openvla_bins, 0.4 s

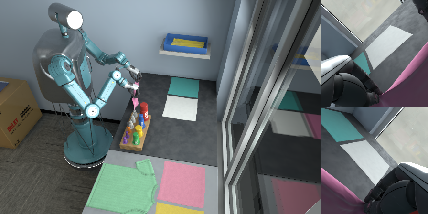R -188 -80 1629, 5 73 68, 100 -3 -5, 0, tips 15 40 125, 21 53 126, 4 49 124. L -192 -204 1765, 5 74 67, -99 -7 15, 0, tips 8 -49 122, 17 -55 126, 4 -62 125. Base. Camera 1193, 2 -73 -68

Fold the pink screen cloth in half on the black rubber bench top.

139 139 138 126 126 127 0 128 128 128 128 128 128 128 128 128 139 139 138 129 126 128 0 128 128 128 128 128 128 128 128 128 128 128 128
